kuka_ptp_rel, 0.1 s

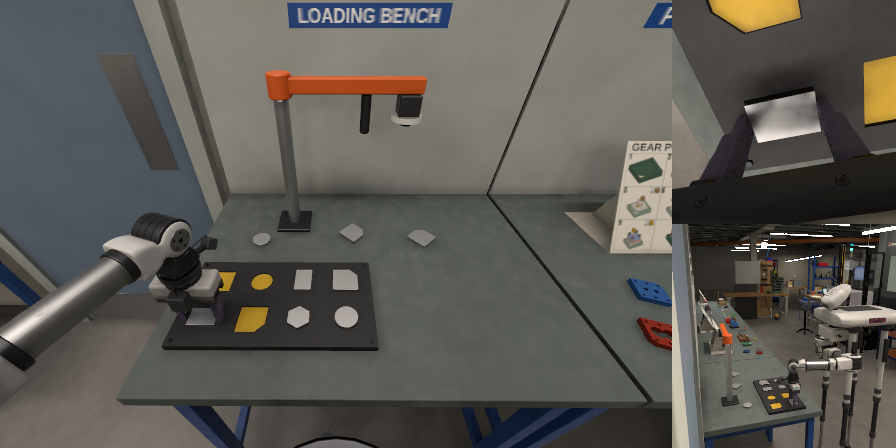R joints -97 97 89 116 84 88 -18, 582 283 890, 0 2 -100, -1 -100 -2, 59. Torso joints 597. Base. Head 0 39. Camera 256 0 1400, 78 0 -63, 0 -100 0

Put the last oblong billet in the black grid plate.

GRIP(73.3)
